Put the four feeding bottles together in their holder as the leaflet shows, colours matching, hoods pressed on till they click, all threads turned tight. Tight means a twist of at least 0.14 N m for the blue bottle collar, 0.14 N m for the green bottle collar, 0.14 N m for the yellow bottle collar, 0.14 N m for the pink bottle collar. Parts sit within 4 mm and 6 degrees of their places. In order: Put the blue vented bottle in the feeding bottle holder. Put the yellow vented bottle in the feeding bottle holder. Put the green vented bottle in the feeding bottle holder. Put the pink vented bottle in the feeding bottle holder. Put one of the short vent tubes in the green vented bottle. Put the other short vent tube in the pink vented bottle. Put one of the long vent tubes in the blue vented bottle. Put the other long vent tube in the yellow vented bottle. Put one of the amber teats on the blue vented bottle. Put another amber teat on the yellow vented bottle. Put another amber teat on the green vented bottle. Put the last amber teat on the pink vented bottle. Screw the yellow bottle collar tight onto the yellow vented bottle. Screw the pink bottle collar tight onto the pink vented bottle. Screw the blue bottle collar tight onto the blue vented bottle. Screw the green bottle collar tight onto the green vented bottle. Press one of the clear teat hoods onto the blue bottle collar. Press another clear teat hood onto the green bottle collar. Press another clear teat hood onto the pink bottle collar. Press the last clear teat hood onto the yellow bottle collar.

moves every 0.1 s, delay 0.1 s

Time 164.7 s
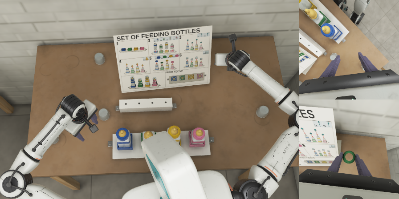C568 R577822429500586551600500500050e627767338 L435819344500600499443500418075e391767283

R457495458499496500500 L461523502500470501500
R458495458499496500500 L460523502500470500500
R458495458499497500500 L459523503501471500500
R457495458499497501500 L458524502500472501500
R457495458499496501500e479489512 L458525502500474501500
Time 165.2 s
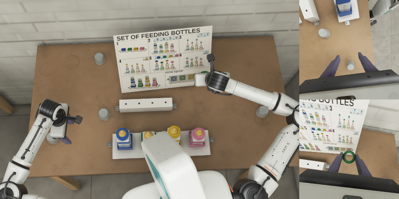C568 R552818403497586551600500507050e623763340 L410833345501600499504499400075e387771274

R457495458499496500500e474488514 L460524503501477501500
R458495457499496500500e470487514 L463521502501481501500
R459494458499497500500 L471517501500487501500
R459494459499497500500 L481511501500493500500
R459494459499497500500 L491505501
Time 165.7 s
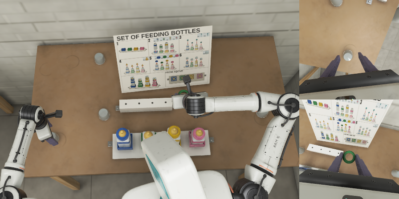C568 R529815379493586550599500513050e608756347 L390845346500600499543499410075e386775271

R459494458500497500500
R459495458500497500500e450485505
R459497459499497500500e448486501 L500500500
R460503460499498501500
R465510464500498501500
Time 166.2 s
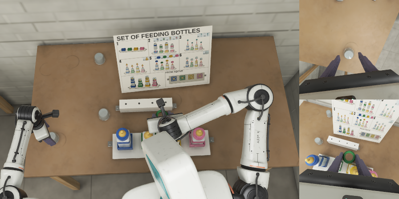C568 R506812356491587549598499518050e581748351 L387846346500600499545499411075e386776272

R476518476
R488521488
R496513496
R499504499499499500500
hold
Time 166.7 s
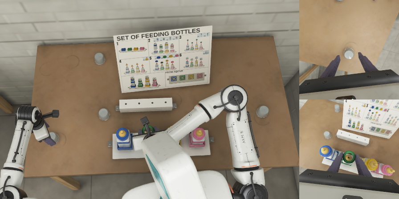C568 R494820344490586549598500520050e564750351 L387847346500600499545499411075e386776272

hold
hold
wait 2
R501508500 L500508500
R502516500 L500516501
R501520500 L500521501
